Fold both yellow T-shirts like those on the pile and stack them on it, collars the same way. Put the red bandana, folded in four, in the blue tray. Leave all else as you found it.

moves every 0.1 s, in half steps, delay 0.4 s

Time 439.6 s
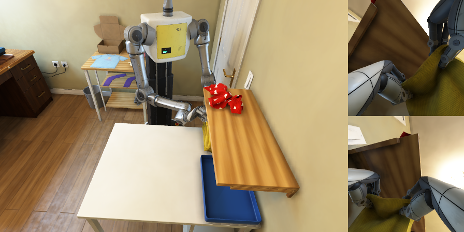C541 R559662434567499426499400501001t516537635i526554636m502555636r488551632e458686526 L588662432520497402501600497002t516463635i525446636m505444638r489448632e575681568

Rt506545477 Lt506456477
Rt506545477 Lt506456477
Rt506545477 Lt506456477
R504498498498500500500t506545477 L504498498t506456477
R512498495t506545477 L512498493t506456477
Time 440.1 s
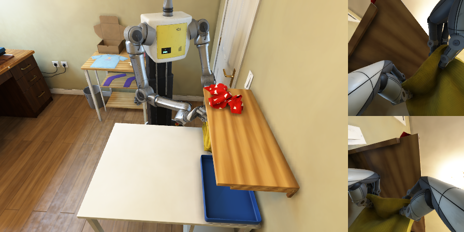C541 R559662434567499426499400501001t516537635i526554636m502555636r488551632e458686526 L588662432520497402501600497002t516463635i525446636m505444638r489448632e575681568

R518498491t506545477 L519498489t506456477
R521498489t506545477 L521500489t506456477
R516500491t506545477 L516500493t506456477
R512502495t506545477 L512502495t506456477
R508502498t506545477 L506502498t506456477
R502504500502500502500t506545477 L502506500t506456477
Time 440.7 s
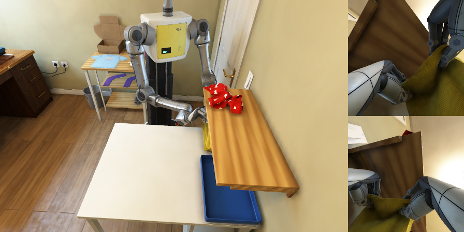C541 R561662432567498426499400502001t516537635i526554636m502555636r488551632e460685524 L591662431519497402501600497002t516463635i525446636m505444638r489448632e577680566

R498512502t506545477 L500514502504500500500t506456477
R498520504504500502500t506545477 L498520504506500502500t506456477
R498526506504500504500t506545477 L500524508506500502500t506456477
R498526508504500504500t506545477 L500524508504500500500t506456477
R500522510504498504500t506545477 L500520510504500500500t506456478
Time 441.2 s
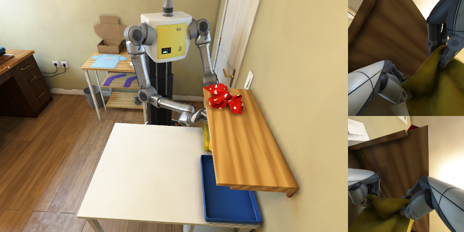C541 R565663430567499426499400501001t516537635i526554636m502555636r488551632e463684522 L594664429520497402501600497002t516463635i525446636m505444638r489448632e579678564

R499516514504498504500t506545477 L497516512506500500500t506456478
R499514518504500504500t506545477 L499514518506500500500t506456477
R499512524504500502500t506545477 L499512526504500502500t506456477
R501512528504500502500t506545477 L501512530504500502500t506456477e503508526
R501512530504500504500t506545477 L501512530506500500500t506456477e505508528
